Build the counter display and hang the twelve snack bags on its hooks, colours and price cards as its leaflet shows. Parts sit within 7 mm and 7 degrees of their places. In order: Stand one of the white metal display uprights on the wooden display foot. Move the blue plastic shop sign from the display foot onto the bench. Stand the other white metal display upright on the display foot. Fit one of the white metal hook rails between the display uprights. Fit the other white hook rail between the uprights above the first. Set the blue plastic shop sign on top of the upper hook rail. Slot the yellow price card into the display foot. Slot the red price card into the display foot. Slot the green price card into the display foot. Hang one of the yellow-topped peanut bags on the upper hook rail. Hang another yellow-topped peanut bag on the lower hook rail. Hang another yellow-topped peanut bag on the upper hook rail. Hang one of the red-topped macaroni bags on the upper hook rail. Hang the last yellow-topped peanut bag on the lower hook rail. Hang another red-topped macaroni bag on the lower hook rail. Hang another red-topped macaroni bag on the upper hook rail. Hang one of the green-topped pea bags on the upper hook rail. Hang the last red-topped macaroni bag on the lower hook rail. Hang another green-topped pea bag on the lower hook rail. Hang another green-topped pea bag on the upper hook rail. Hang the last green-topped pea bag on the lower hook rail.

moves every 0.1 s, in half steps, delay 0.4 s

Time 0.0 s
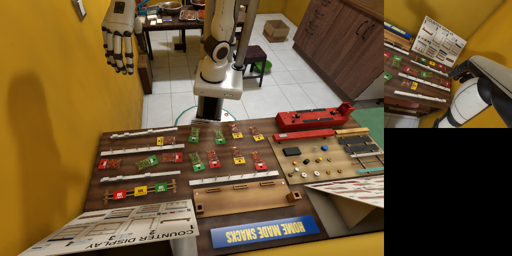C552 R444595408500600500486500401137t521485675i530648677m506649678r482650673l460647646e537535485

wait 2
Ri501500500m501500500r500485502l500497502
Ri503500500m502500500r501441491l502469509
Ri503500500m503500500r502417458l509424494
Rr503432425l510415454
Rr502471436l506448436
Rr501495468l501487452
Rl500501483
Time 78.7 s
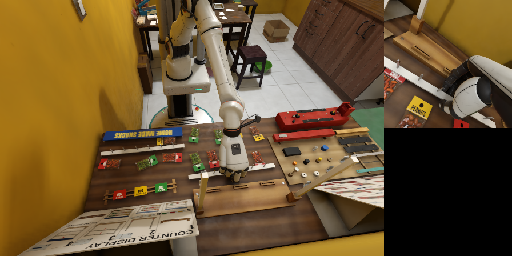C552 R548683330500600500513500401018t521547677i534584678m509586678r486557594l469556585e502556437

R499482501r500500496l501501497
R499472501r500500496l501501497
R499466501r499501496l500501497
R499454501
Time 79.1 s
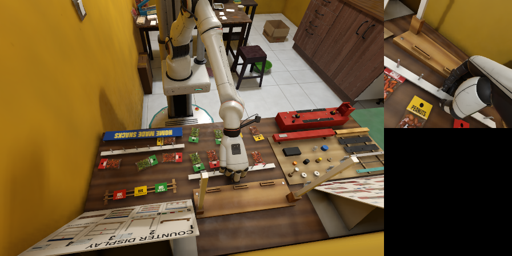C552 R548683330500600500513500401016t521548676i534585678m509586678r486557589l470557581e502556437

R499444501r500501496l500501497
R497428503500508494500
R494420505498518489500r500501497l500501497
R494426508496526484500
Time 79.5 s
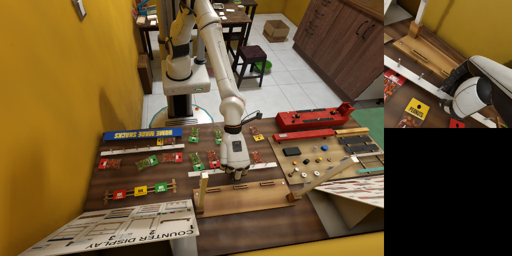C552 R548677330500600499513499401015t521548676i533585678m508585678r486557584l470558576e501554439

R498440510498530480500r499502499
R499452511498530480500
R499460511498530480500
R501466513498530480500r500502499
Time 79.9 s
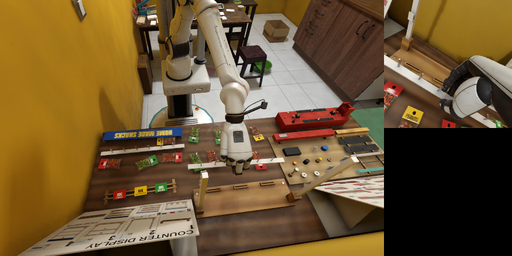C552 R548664331505600498506498400015t521548676i533585678m508585678r486558581l469559574e498549445

R504472513498530480500
R505476512498530477500
R504478513498530477500
R502480511497530479500
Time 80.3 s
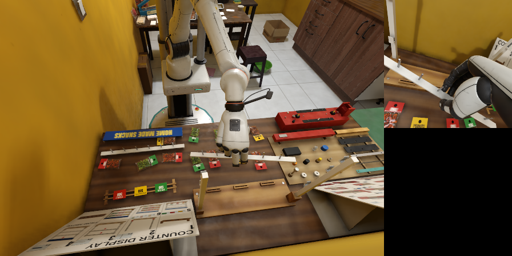C552 R548652333521597493480497402015t521548676i533585678m508585678r486560580l469559573e495544453

R504482510497528479500
R507486510498528477500
R507488510498528477500
R505490509497528476500
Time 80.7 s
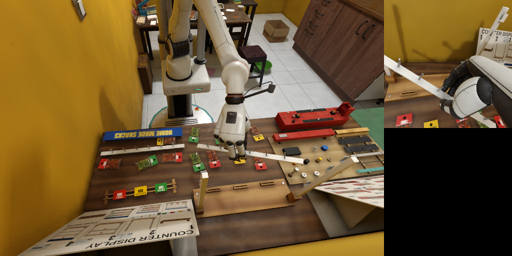C552 R550646335535592484458501409015t521548676i533585678m508585678r486561580l469559572e494542457

R504490507497528476500
R504490507498526474500
R505492506498526474500
R504494504497526476500
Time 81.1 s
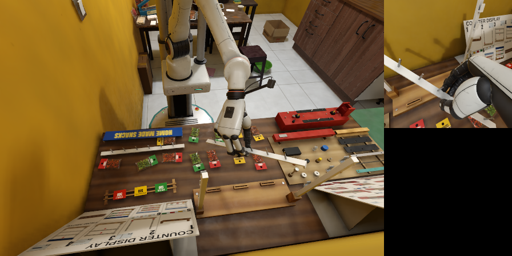C552 R553644336547585474440509421015t521548676i533584678m508585678r486561580l469559572e494541461

R504496504497526476500
R504496504498526474500
R504494504497526473500
R503494503497524473500
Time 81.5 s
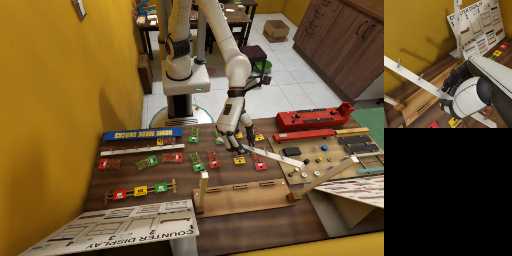C552 R555641336556574462428521434015t521548676i533584678m508585678r486561580l469559572e493540463

R503496500497524473500
R503496500499524472500
R503496500499524472500
R501496499499524472500
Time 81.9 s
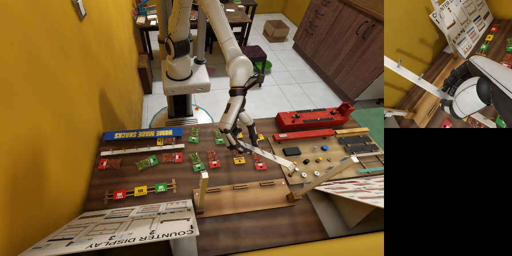C552 R556640336560561449421535449015t521548676i533584678m508585678r486561580l469559572e494540463

R501498499497524473500
R500498497497524470500
R499498496497524470500
R497498494499522472500
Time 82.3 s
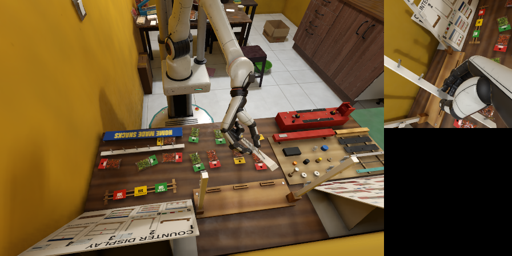C552 R557639335561547437423551463015t521548676i533585678m508585678r486561580l469559572e495540463

R500498494499522472500
R499498493500522470500
R499498490500522470500
R498498489500522470500
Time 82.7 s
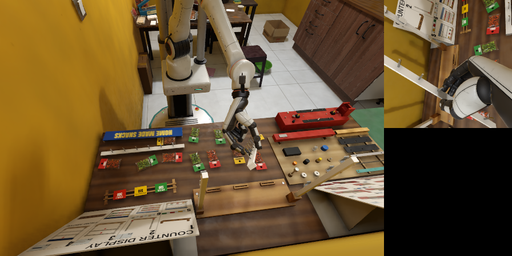C552 R558638333558533425430567476015t521548676i533584678m508585678r486561580l469559572e496541462

R499498487500522470500
R496498484499522469500
R495500483497520470500
R495500480500520470500
